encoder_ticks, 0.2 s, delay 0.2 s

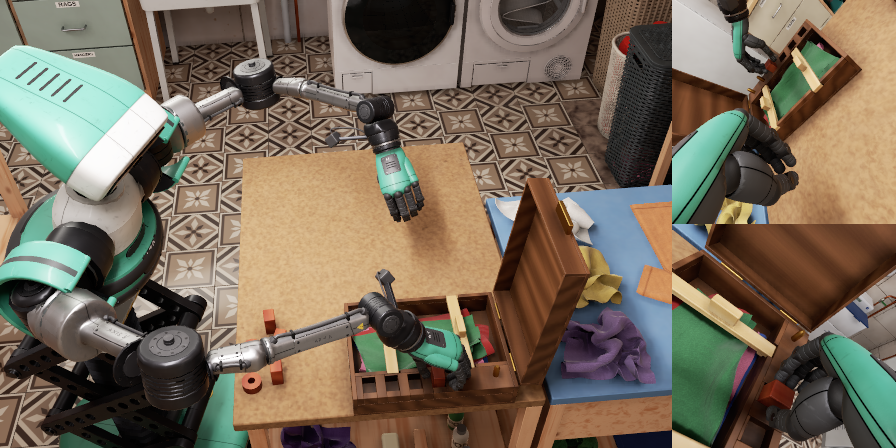R joints 112 28 -106 66 85 -49 29, 720 -124 80, 1 -1 -100, 97 25 1, 27, tips 14 26 125, 21 67 126, 3 68 126, -13 68 122, -28 70 109. L joints 103 58 -81 89 110 -61 -51, 608 213 142, 25 2 -97, -29 96 -6, 4, tips 15 -38 125, 21 -56 125, 4 -56 125, -12 -57 121, -27 -59 109. Torso joints 177. Base. Camera 716 -871 1171, -16 70 -70, 98 18 -4
3322,2365,839,2798,3013,1491,2380,27,14,26,125,21,67,126,3,68,126,-13,68,122,-28,70,109,3217,2709,1124,3056,3297,1350,1471,4,15,-38,125,21,-56,125,4,-56,125,-12,-57,121,-27,-59,109,177,0,0,2048

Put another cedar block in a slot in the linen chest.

3325,2365,841,2799,3014,1488,2379,27,15,25,124,21,67,126,3,68,126,-13,68,122,-28,70,109,3217,2709,1124,3056,3297,1350,1471,4,15,-37,125,21,-57,125,4,-57,125,-12,-57,122,-27,-60,109,177,0,0,2048
